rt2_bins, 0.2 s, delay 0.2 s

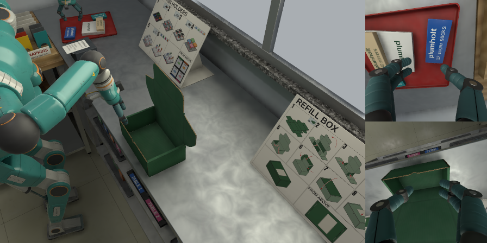R 417 -320 180, 23 1 -97, 0 100 1, 52, tips 0 -35 145, 12 35 146, -12 34 147. L 366 618 87, 3 14 -99, -97 22 0, 59, tips 0 39 146, 12 -37 147, -12 -37 147. Base. Camera 318 -1120 948, 26 65 -72, 93 -38 0

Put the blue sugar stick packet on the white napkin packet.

0 128 128 128 128 128 128 148 128 128 128 128 128 128 128 128 128 126 128 128 128 128 128 127 128 128 128 128 128 128 128 128 128 128 128 128
